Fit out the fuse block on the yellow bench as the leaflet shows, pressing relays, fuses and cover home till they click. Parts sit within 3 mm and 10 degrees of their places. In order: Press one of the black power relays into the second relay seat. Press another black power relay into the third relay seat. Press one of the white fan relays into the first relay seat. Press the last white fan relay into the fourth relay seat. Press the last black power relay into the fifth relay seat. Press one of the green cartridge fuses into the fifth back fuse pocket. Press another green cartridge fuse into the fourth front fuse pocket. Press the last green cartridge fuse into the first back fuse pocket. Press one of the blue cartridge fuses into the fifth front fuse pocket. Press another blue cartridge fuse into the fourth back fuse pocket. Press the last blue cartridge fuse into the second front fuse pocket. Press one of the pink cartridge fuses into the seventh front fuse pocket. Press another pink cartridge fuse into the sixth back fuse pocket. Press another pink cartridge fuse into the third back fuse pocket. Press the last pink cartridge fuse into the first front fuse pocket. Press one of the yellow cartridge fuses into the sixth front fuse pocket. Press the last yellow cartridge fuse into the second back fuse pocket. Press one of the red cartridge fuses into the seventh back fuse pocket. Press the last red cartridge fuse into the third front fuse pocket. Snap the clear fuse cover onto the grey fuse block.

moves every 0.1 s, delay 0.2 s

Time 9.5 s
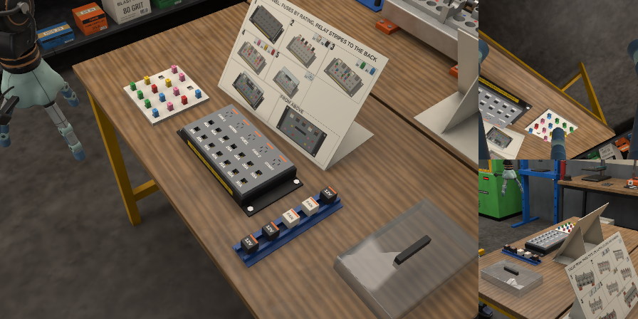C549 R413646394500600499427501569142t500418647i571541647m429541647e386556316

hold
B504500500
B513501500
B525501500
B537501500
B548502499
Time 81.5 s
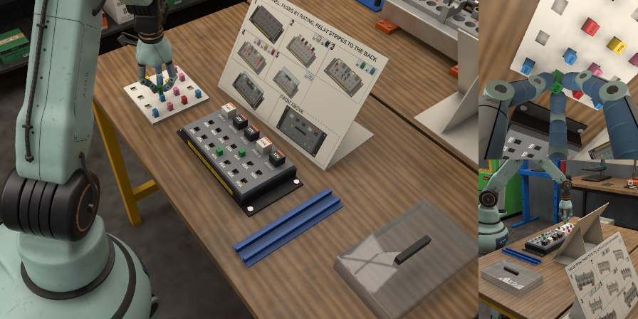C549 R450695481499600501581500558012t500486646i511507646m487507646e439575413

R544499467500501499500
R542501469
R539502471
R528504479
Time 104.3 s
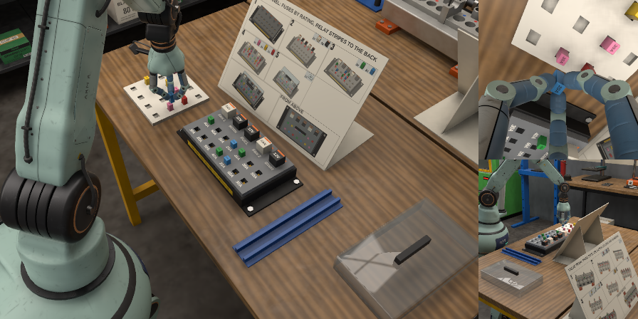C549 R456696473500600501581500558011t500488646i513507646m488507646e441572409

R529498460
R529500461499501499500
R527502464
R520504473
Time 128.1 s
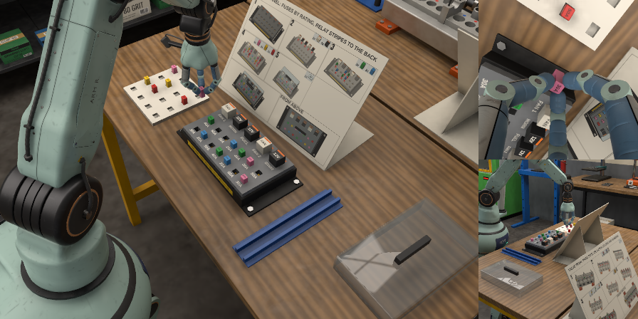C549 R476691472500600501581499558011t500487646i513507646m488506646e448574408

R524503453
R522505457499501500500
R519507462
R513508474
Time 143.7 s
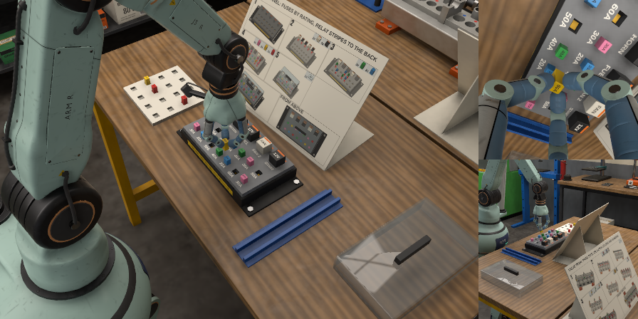C549 R492689423500600501582500557012t500487646i512507646m488507646e447562384

R504511493
R501506498
hold
hold
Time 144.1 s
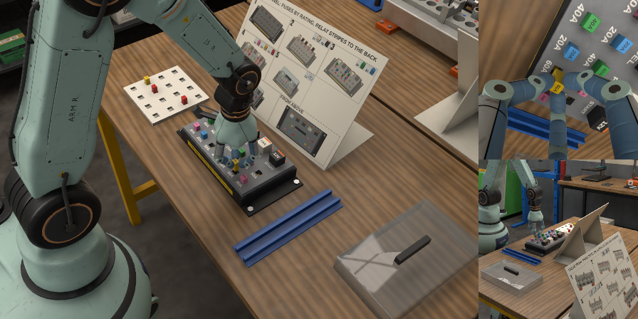C549 R495695417500600500582500557012t500487646i512507646m488507646e451564385

R500500500
hold
R500502500499499500500
R500503500498499499500
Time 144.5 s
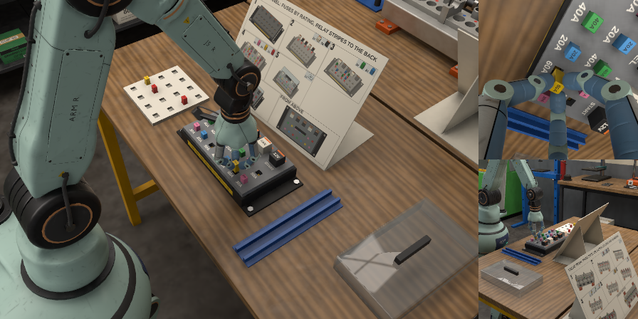C549 R495695417500600500582500557012t500487646i512507646m488507646e451564385

R500504500
R500504500
R500505500
R500505500
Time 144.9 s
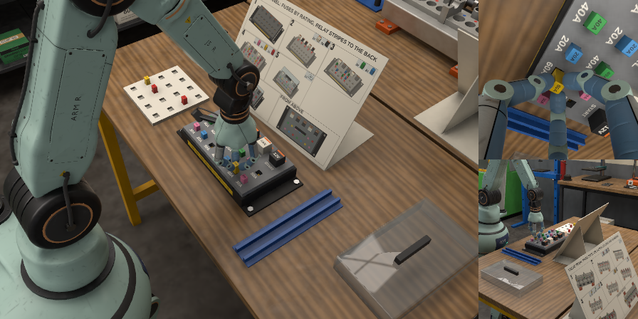C549 R495697417501600498582500557012t500487646i512507646m488507646e452564386

R500505500
R500504500
R500504500
R500505500
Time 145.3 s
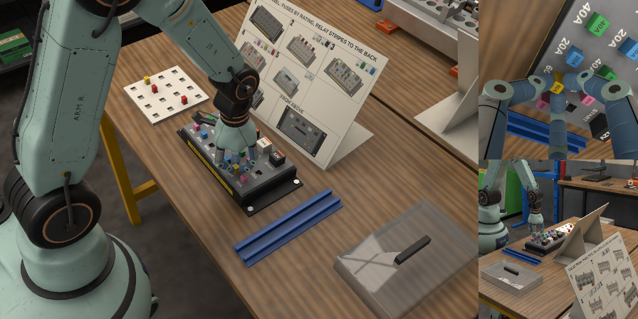C549 R495699417501600498582500557012t500487646i512507646m488507646e453565387

hold
hold
R500500500
hold
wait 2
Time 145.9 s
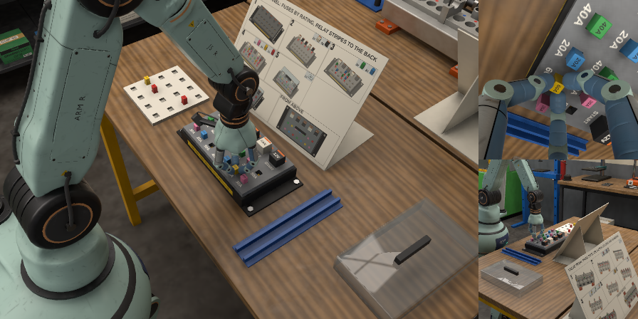C549 R495699417501600498582500557013t500486646i513507646m488507646e453565387

hold
hold
Rt500503499i496498499m505498498
Rt500501500i499500500m501500500
Rt500498500i502501500m498501500
Rt500497500i502501500m498501500
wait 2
Rt500499500m498501500
Rt500499500i501501500
R500497500t500498500m498501500
R500493500i502501500
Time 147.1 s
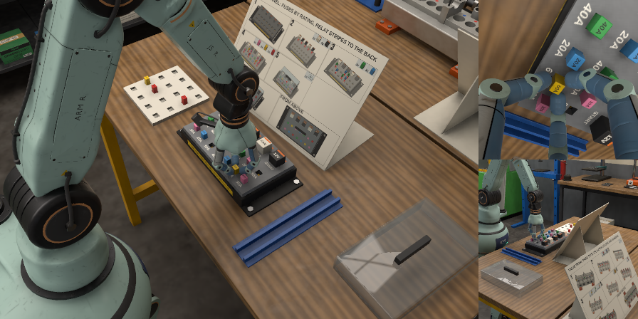C549 R495700417501600498582500557018t500483646i515508646m485508646e453566387

R498487503t500497500i503502500m498502500
R494480508
R487476517500500501500m498501500
R479477529t500499501
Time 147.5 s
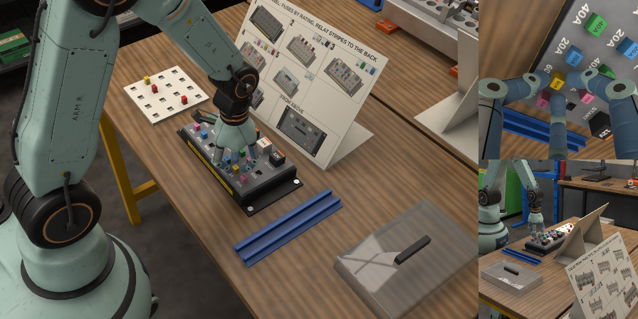C549 R494695418501600499582500557023t500480646i517510646m483510646e449563385

R474481538
R470485542
R468489544
R468493544501500501500
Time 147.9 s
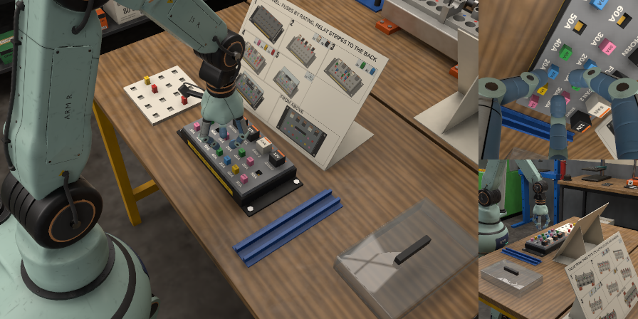C549 R485686431501600498582500557026t500479647i518511646m482510646e443562385

R468495545
R468497546
R468499546
R468501545
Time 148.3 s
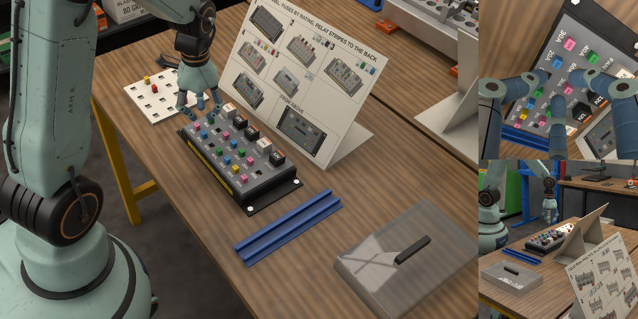C549 R471683451501600498582500557026t500479647i518511646m482510646e441564393

R468503545
R468504545
R468506545502500501500
R468508544
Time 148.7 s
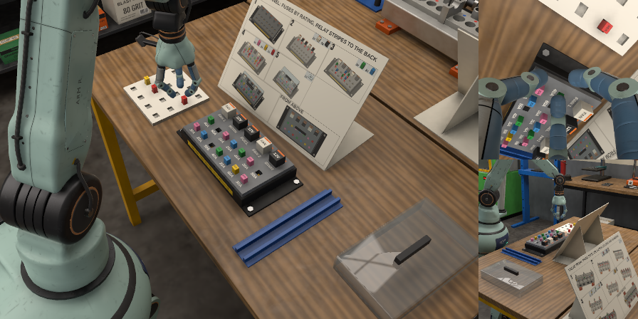C549 R458683471501600498582500557026t500479647i518511646m482510646e439569405

R469511545
R469514544
R471518542
R473522539
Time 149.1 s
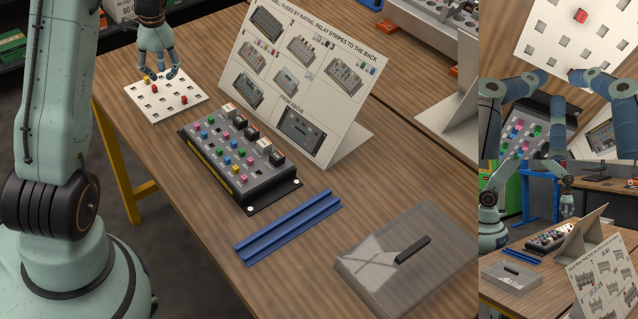C549 R444687490501600499582500557026t500479647i518511646m482510646e435579419

R478526533501501501500
R485527522
R492523513501500500500
R496516506
